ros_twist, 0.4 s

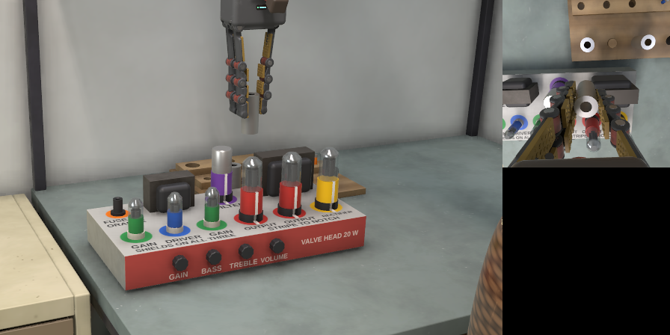R 700 111 200, 0 0 -100, 0 -100 0, 26. Base. Camera -405 690 505, 84 -44 -32, -46 -89 3

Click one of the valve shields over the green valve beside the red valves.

twist: {linear: {x: -0.168, y: 0.168, z: 0.012}, angular: {x: 0.00, y: 0.00, z: 0.00}}
gripper: {position: 0.017}
cmd_vel: {linear: {x: 0.000, y: 0.000}, angular: {z: 0.000}}
